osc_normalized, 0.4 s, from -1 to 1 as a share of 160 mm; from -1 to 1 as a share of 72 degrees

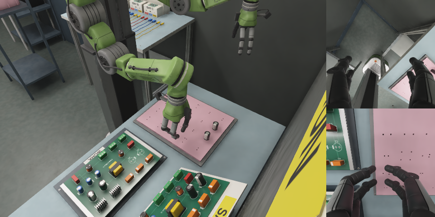R 508 -190 63, 0 -1 -100, -7 100 -1, 19, tips 18 -18 146, 18 17 147, -18 17 146, -18 -17 147. L 472 294 191, 0 0 -100, 64 -77 0, 126, tips 18 74 147, 18 -74 147, -18 -74 147, -18 74 147. Base. Camera 829 -576 682, -49 50 -71, 73 68 -3

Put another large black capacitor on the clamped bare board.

[0.213, 0.286, 0.001, 0.001, -0.001, -0.548, 0.71, 0.000, 0.000, 0.000, 0.000, 0.000, 0.000, 0.000, 0.000, 0.000, 0.000, 0.000, 0.000, 0.000, 0.002, 0.000, 0.000, 0.000, 0.000, -1.00, 0.000, 0.000, 0.000, 0.000, 0.000, 0.000, 0.000, 0.000, 0.000, 0.000, 0.000, 0.000, 0.000, 0.000, 0.000]
